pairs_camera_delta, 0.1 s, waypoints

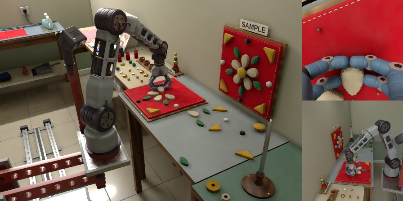R 53 -69 1597, 5 87 49, 99 -12 11, 0, tips 18 -13 127, 18 4 125, -18 25 129, -18 -26 128. Base. Camera 756, -5 -87 -50

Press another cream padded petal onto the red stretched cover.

position x=+1 y=-5 z=-2 rotation rx=+0.4 ry=+0.0 rz=-0.1 grip=+1 index index_x=+0 index_y=+0 index_z=-1 middle middle_x=+0 middle_y=-12 middle_z=-4 ring ring_x=+0 ring_y=+12 ring_z=-2 | base forward=+0 left=+0 turn_left=+0.0
